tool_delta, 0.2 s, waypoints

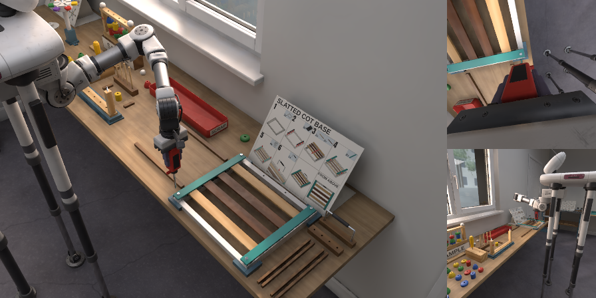R -175 1091 1120, 1 100 -2, -74 -1 -68, 42. Base. Camera 1310, 0 68 73, 100 0 0

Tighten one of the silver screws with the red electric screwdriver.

R511502501501501501490 B500500500
